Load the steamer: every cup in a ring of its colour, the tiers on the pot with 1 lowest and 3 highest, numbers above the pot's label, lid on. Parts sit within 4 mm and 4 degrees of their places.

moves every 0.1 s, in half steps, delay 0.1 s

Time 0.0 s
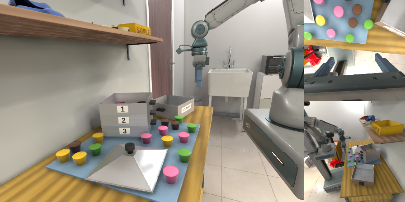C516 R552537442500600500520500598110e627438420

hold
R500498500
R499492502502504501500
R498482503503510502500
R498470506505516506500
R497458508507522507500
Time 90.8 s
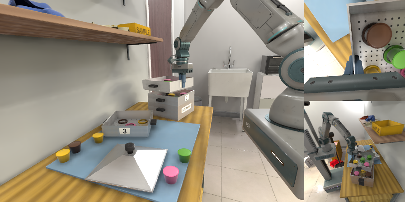C516 R544548486501600499430502572003e571443417

R537512555505486503500
R518506527505492503500
R503498509
hold
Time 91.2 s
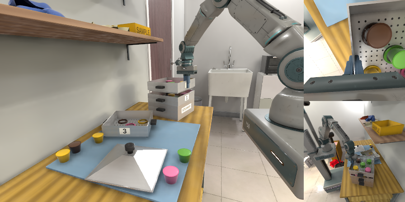C516 R552552499501600499423501563003e574449426

R500494500504500505500
hold
R500496500503500507500
hold
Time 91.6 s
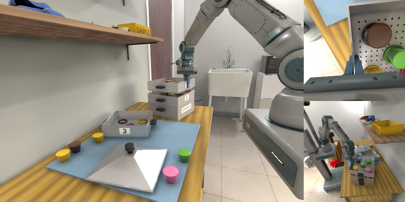C516 R552552499501600500422501563003e574449426

hold
R497508501503498502500
R496522502
R496526502
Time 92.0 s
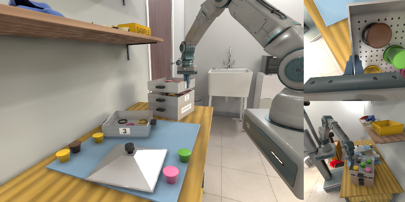C516 R552553499500600500422501563003e574449427

R496518502
R498508499505500503500
R498506499
hold
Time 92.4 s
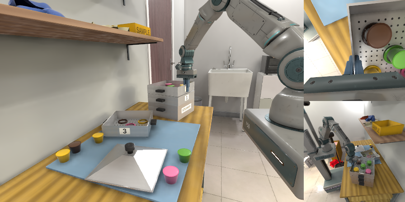C516 R552558499501600501422500562003e573451428

hold
hold
R500502500497500498527
hold
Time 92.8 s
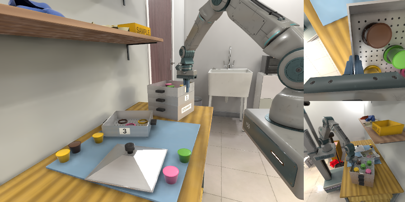C516 R551558499500600501422500562003e573451428

hold
hold
R501496498
R500476500
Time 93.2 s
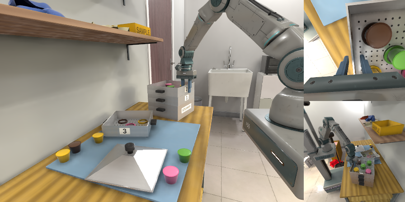C516 R551559499501600500422501562030e573452429

R499452497
R498428489
R495420472
R486440439500502500500
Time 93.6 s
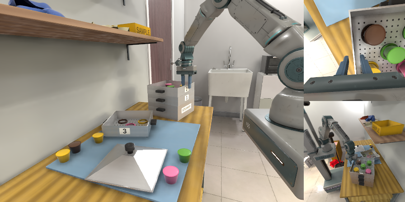C516 R551550498501600500422501562030e574448425

R480468406
R476494386500504500500
R476506384500506500533
R475514385500506500500e498466433
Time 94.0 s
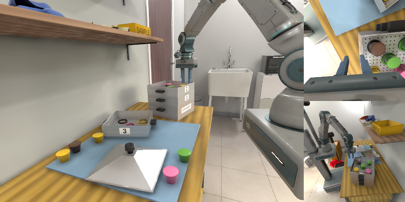C516 R547542481501600500423501564030e576437412

R475520385500506500500
R476524386500506500500
R478528388500506500500
R477530389500506500500
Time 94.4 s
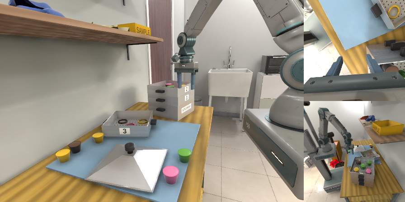C516 R542546458501600501426500567063e576431399

R476534391500506500500
R476536391500506500500
R476540391499506502500
R477542392497506501500
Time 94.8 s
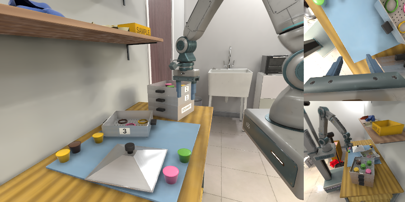C516 R536553435500600501429499570063e575429390

R479544393498506499500
R478546395500506500500
R476548394500504500500
R477550396500506500500
